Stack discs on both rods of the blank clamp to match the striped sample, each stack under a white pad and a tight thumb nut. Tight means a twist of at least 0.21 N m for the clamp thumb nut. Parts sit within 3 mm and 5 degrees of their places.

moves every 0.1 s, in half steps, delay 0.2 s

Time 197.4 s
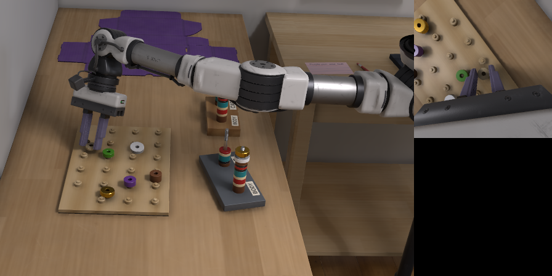C532 R442713576484591461407500538025e531660555

hold
hold
hold
R516490497500506498500
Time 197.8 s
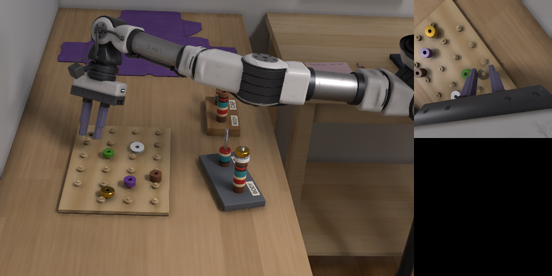C532 R442709575484591461407500538025e531658555

R534476493500512498500
R558456488500520500500
R577446487500528500500
R589444485500532500500
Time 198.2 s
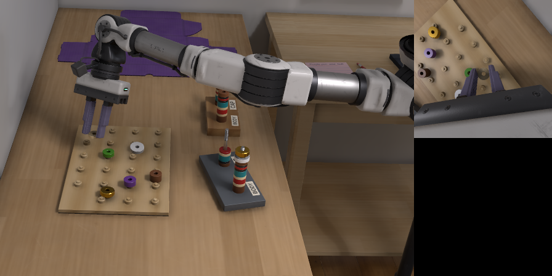C532 R447706575482591462409500542025e534654546

R595448485502534498500
R599456485502536498500e561474406
R601464484500538498500
R603474484500538498500
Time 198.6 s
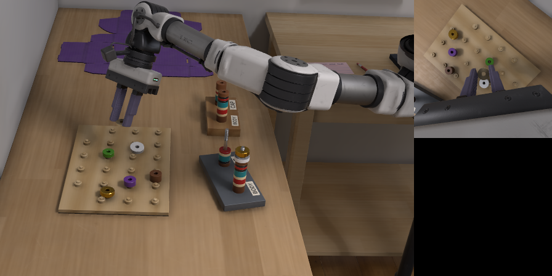C532 R464695572473590467421500562025e546647526

R605482484500538498500
R605492484500538498500
R605500484500538498500
R603502486502538498500
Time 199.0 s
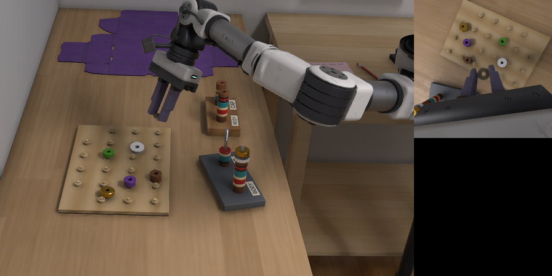C532 R482691569466590473438500578025e556644514

R599502485502536498500
R580502489502530500500
R558502492500522500500
R530502497
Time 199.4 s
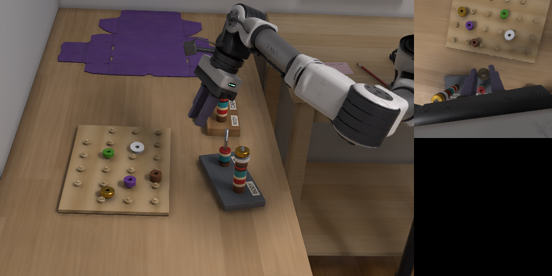C532 R502691566461590483460500591025e572646500

R510500498500504498500
R500500500
hold
hold
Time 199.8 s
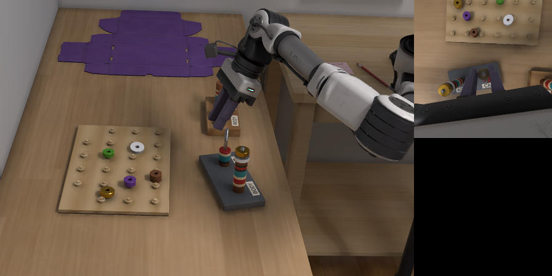C532 R510691565460590487469500595025e579647496

R512502504
R524504507e504506496
R530508509
R524510507
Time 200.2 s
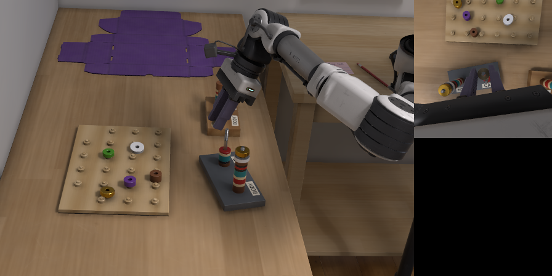C532 R511691566460591487469500595025e579647496

R514514504
R506516502
R502524502
R500532502
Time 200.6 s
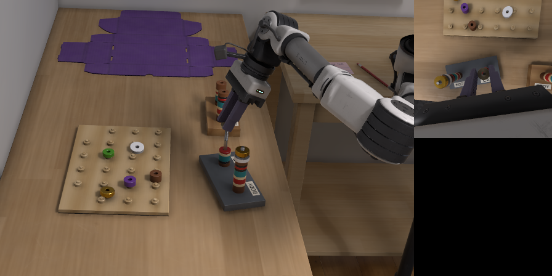C532 R515693567460591487469500595025e580649495

R500552500
R500564500
R500552500
R500528500500500500514
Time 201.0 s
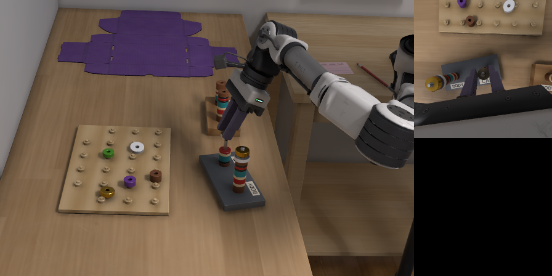C532 R515700567460591487469500595025e579651494

R500510500500500500510
hold
hold
hold
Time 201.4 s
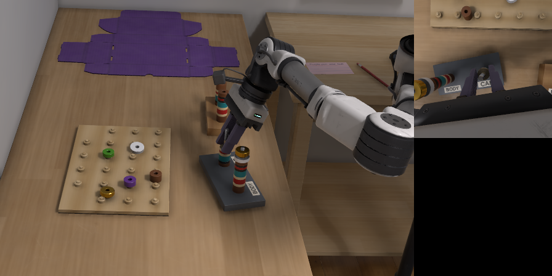C532 R515707567460591486469500595025e579655494

hold
hold
hold
R500478500
R500452500
